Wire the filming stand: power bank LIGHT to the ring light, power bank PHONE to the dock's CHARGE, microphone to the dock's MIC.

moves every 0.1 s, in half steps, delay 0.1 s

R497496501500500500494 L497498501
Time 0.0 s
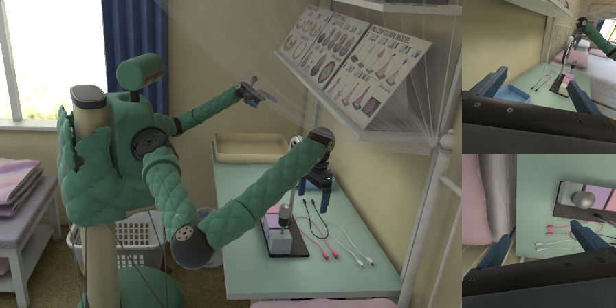C524 R571673546500600500457500590110e478672481 L550651749552507415414510449110e425718835

R486506496502500496500
R469522486503500493483e468542493
R443542475506500487500e435570489 L496496500
R424560465507500483488
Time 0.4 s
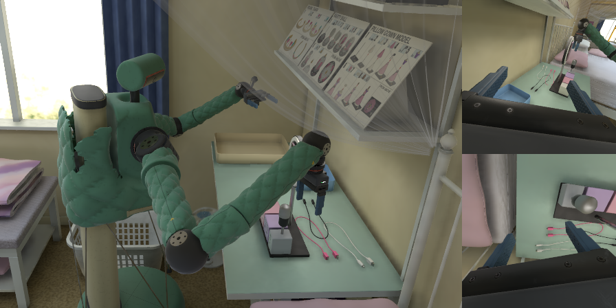C524 R566678543505600502457500590093e470680479 L550651749551507415414510449110e425718835

R413570460509500480500
R407578458511500479489e350596498
R408574460511500479500e349594511
R408574460511500481488e344598524
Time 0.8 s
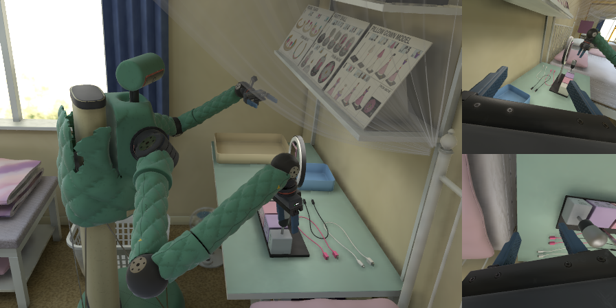C524 R548693535519598509457500590070e440700479 L550651749552507415414510449110e425718835

R408574460509500480500e344600539
R411572459509500480500e346596553
R411572459511500481489e347596566
R411572459511500481500e351594581
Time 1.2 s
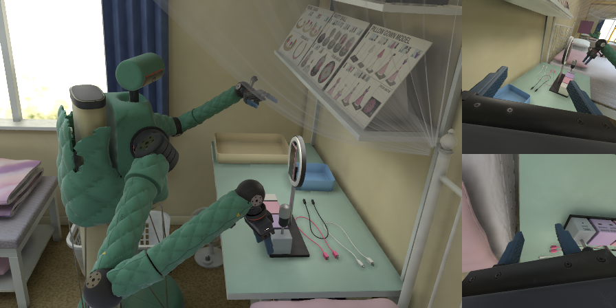C524 R530709527533593516457500590047e407721489 L550651749552507415414510449110e425718835

R411570459511500481488e356588595
R501498498500500500500 B500500499
hold
hold
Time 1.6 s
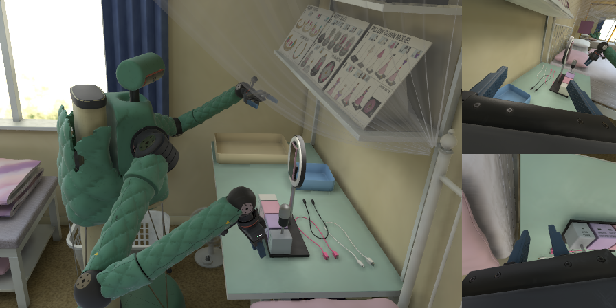C524 R530709527533593516456501590035e407721490 L550651750552507415415510449110e425718835

hold
hold
R498498499e501484492
Re495468487
Re492456483
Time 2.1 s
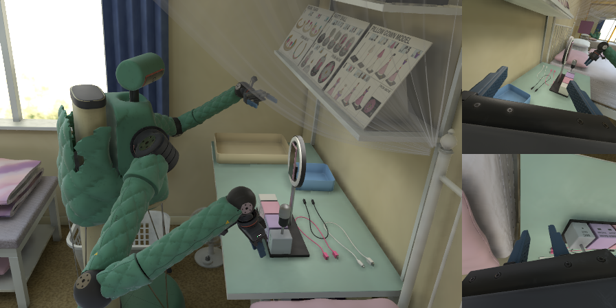C524 R530709527533593516456500590035e406719489 L550651749552507415415510449110e425718835

hold
hold
hold
hold
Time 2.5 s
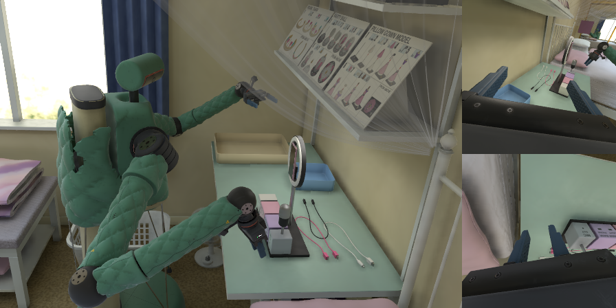C524 R530709527533593516456500590035e405715488 L550651750552507415415510449110e425718835

L496496498
R497494501 L496494498
R497486501e506486496 L497488501e503492497
R497474501e505474498 L497476501e503478497
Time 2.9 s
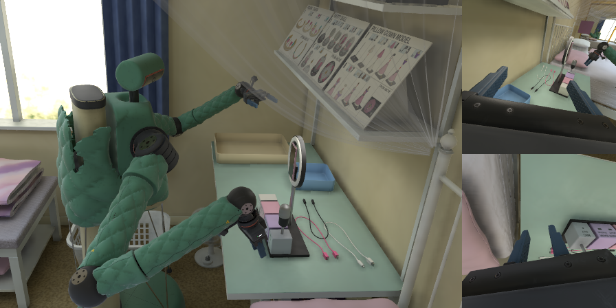C524 R530709527533593516456500590035e405715488 L550651749552507415415510449110e426718835

R497460501e505460498 L497460501e503464497
R497450501e508454497 L496450500e505456498
R497442501e511450494 L496442500e507452499
R497446501e511452496 L497446501e507454499
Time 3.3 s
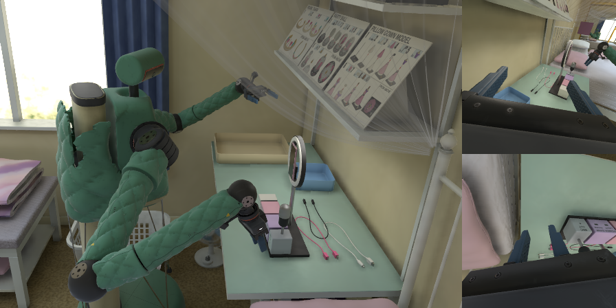C524 R530700527533593516456500590035e405706487 L550642749552507415415510449110e426709835

R497452501e508454497 L497454501e505458498
R497454501e505456498 L497456503e503460497
R497452501e505452498 L497452503e503458497
R497454501e505454498 L497454501e503458497
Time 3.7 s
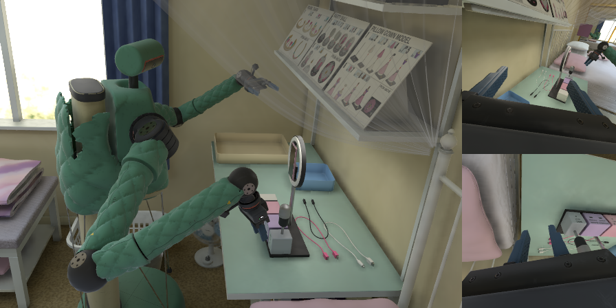C524 R530690527533593516456500590035e405697487 L550633749552507415415510449110e426700835

R498452499e506452496 L497454501e503456497
R498454499e506454496 L496454500e503458497
R497454501e505454498 L496454500e503460497
R497456501e505456498 L496456500e503460497
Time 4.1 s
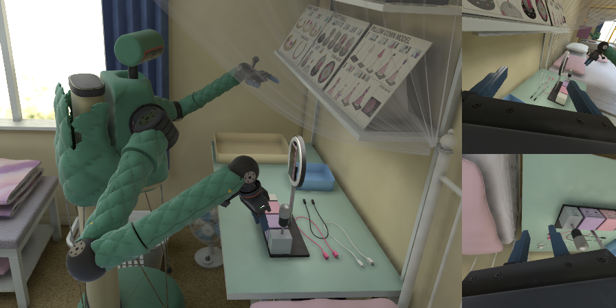C524 R531681527533593516456500590035e405688487 L550624749552507415415510449110e426691835

R497454501e505454498 L497456501e503458497
R497454501e505454498 L497454501e503458497
R497456501e505454498 L497456501e503458497
R497462501e503456499 L497464503e502464496
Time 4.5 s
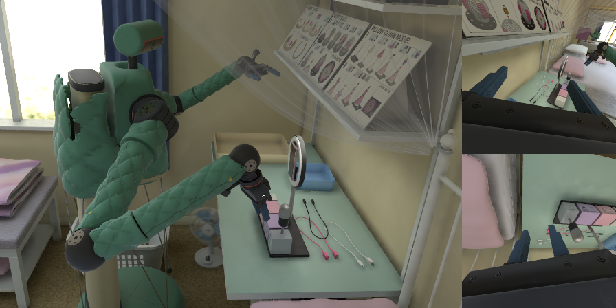C524 R531673527533593516456500590035e405679487 L550615749552507415415510449110e426682835

R497474501e500466500 L497476503e500474496
hold
L496496500
hold
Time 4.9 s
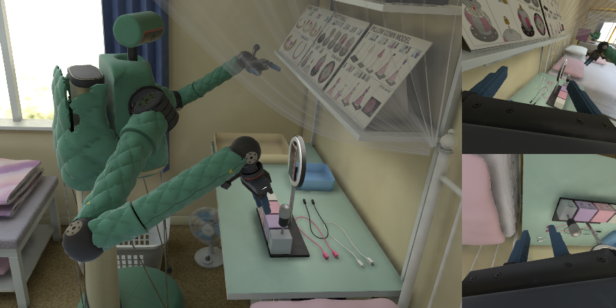C524 R531669527533593516456500590035e404675488 L550611749552507415415510449110e425678834

L497494501
hold
B499499500
B495495497
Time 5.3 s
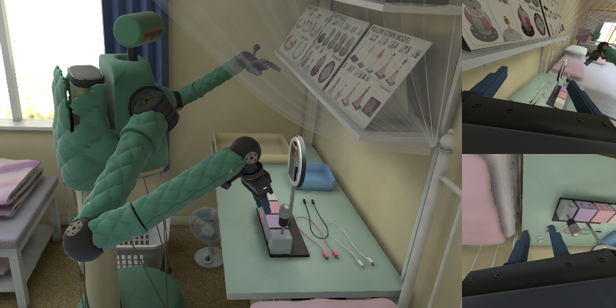C524 R531669527533593516456500590035e404675487 L550611749552507415415510449110e425678834

B488486491
B480477485
B472468480
B466461476
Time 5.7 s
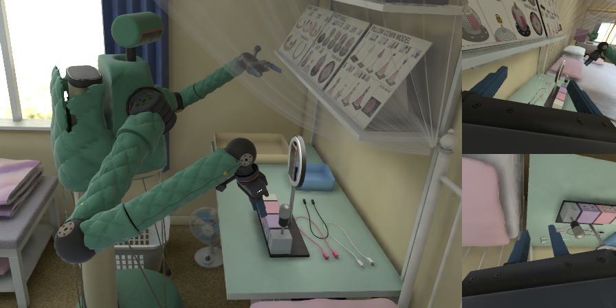C524 R524668515533593514459501591035e394676477 L550611737549507413413510452110e429678822

B460455472
B456450468
B454449467
B454448467
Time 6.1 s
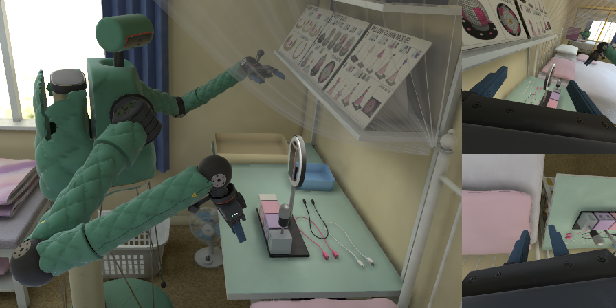C524 R505669480535593512467500594035e372675453 L549611699542507409409510459110e435678794

B455450468
B460455471
B465460474
B471466479
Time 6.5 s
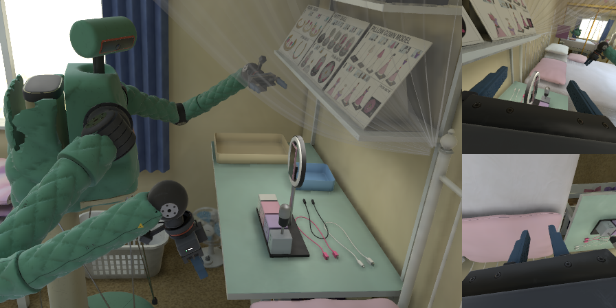C524 R482669446536593509475500597035e349675430 L544611660534507406406511467110e439678766

B478475484
B487485490
hold
hold
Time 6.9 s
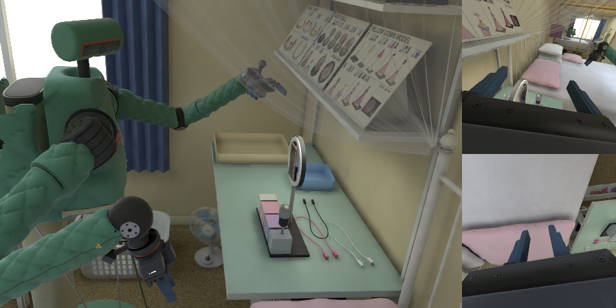C524 R470669431536593508479500598035e339675422 L542611643530507405405510471110e440679755

hold
hold
hold
hold
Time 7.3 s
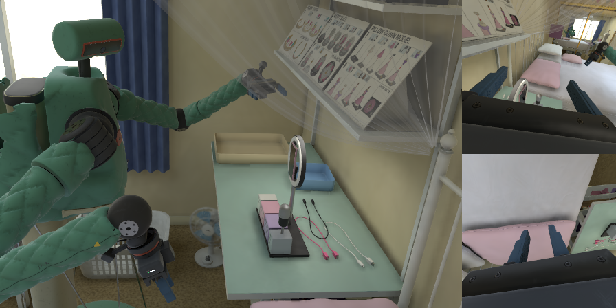C524 R471669432536593507479500598035e339675423 L542611643530507405405510471110e441678755

hold
hold
R498496504 L498498504
R497492501 L497494503
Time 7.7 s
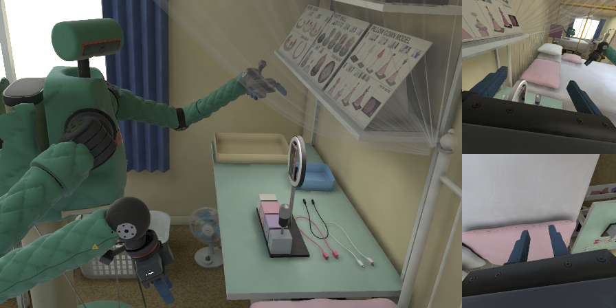C524 R470669431536593508479500598035e339675423 L542611643530507405405510471110e441678755

R497484501e504486495 L496484500e503488497
R497472501e505472498 L496472500e503476497
R497460501e503458497 L496460500e502464496
R496450500e506452496 L497452503e504456495
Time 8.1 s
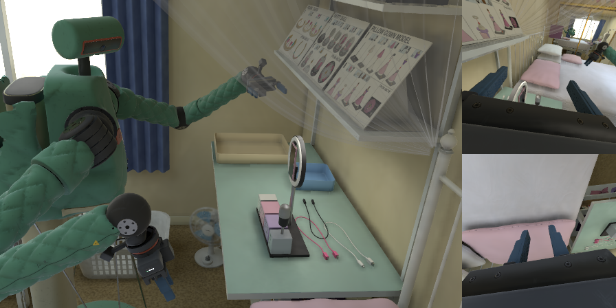C524 R471665431536593508479500598035e339671423 L542607643530507405405510471110e441674755

R497440503e509446493 L497440503e508450497
R497440503e510448491 L498440504e508450497
R499446502e509450493 L497446501e508452497
R498452499e507452494 L497452501e503456497
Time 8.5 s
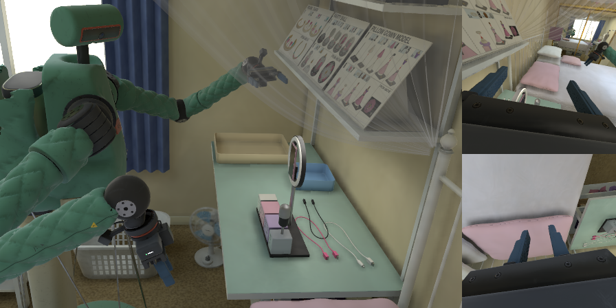C524 R470654431536593508479500598035e339661422 L542596643530507405405510471110e441663755

R497454501e506454496 L497454503e503458497
R497454503e506454496 L497454503e503458497
R497452503e506454496 L497454503e504458495
R497452501e506452496 L497452503e504458495
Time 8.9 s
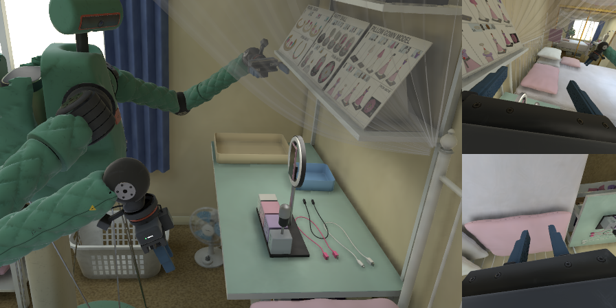C524 R470645431536593508479500598035e339652422 L542587643530507405405510471110e441654755

R497452501e506452496 L497452503e504458495
R497454501e506452496 L497454501e503458497
R497452501e506452496 L497454501e503456497
R497454501e506452496 L497454503e503458497
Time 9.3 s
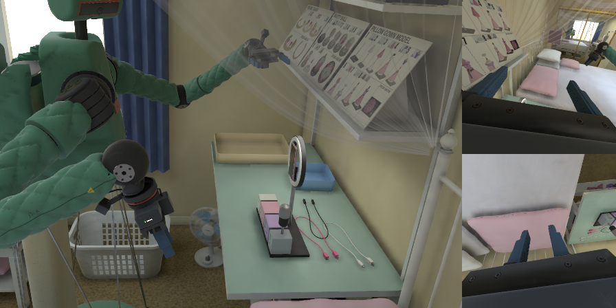C524 R471636431536593508479500598035e339643423 L542578643530507405405510471110e441645755

R497450503e507452494 L495452502e504456495
R497452503e507452494 L495452502e504458495
R497452503e507452494 L497452503e504458495
R497458501e506454496 L497458503e503460497
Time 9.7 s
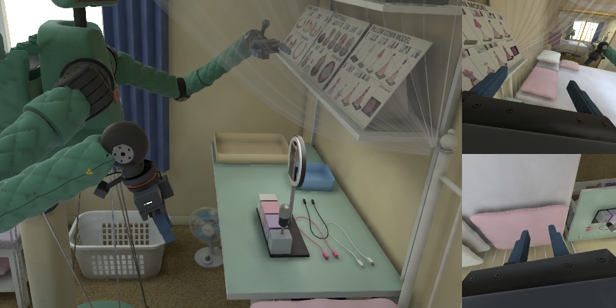C524 R470627431536593508479500598035e339633423 L542569643530507405405510471110e441636755

R497466501e503460499 L497468501e500466496
R497478501e503470499 L497480501e500478496
hold
hold
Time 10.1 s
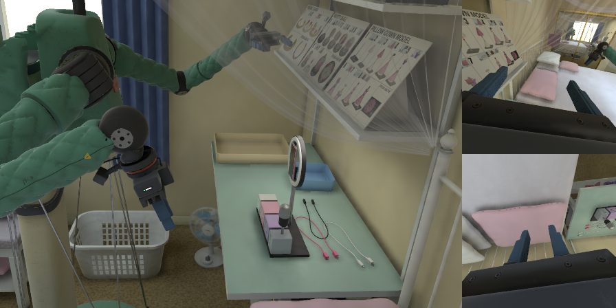C524 R471621431536593507479500598035e338628423 L542563643530507405405510471110e440631755

L497496503
hold
hold
R516508518502498494494e533542504 L489520495509504493497
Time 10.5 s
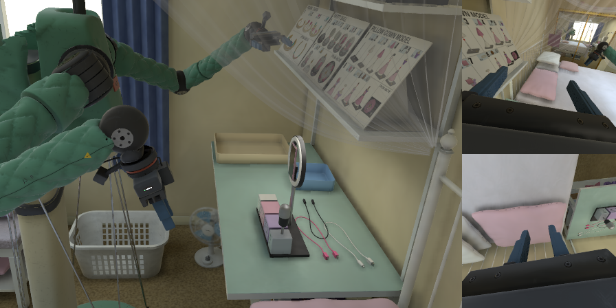C524 R471621431536593508479500598035e339628423 L542563643530507405405510471110e440631755

R541522535504494486500e550570511 L482548486519510486490
R571538557506490476500 L474584474529516478500
R589548567507488473500 L470604468537520475493
R597554577509486469500 L465616465543524471500
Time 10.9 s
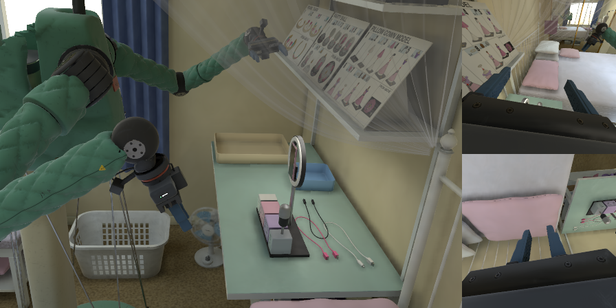C524 R484629441547587514473500596029e347641426 L538579638523522405405528484093e440633754

R598552580507484468500 L464618467544524469493
R598552580508484466500 L464618467544524469500
R598552580508486466500 L466618468543522471493
R597552579510486467500 L466616468543524471500
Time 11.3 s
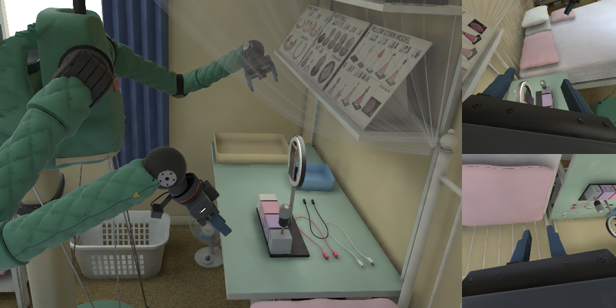C524 R505641457563574524463501593029e356653430 L531604630515546412413548511079e439635754

R598554580510486467500 L466620468544524469494
R597554577510486467500 L468616469544524469500
R598554580509486469500 L470618469544522469493
R597554579507492473500 L471616472546522470500
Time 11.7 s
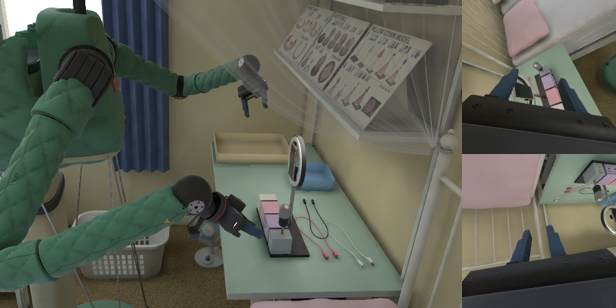C524 R525653473574557536454504589029e367665436 L526629623514568428429558541066e441636752

R594552576509496480497 L471614472543522471493e520502485
R595556576509502489497 L469614471543524471500
R595558576510508498500 L471614472544524469494
R592558575508516506500e606570568 L473612471544522469500
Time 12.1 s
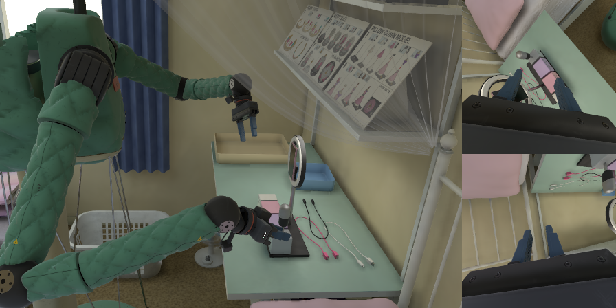C524 R545665488579548538455503589026e384676444 L520653617520583449451554568053e444638749

R593560573510522513500e614574584 L473612471544522469493
R592562570511528524500e622570596 L475610472543522471500
R593564573512532532500e635564606 L473612471544524469493
R591564572512536538500e640556615 L473610471544524469500
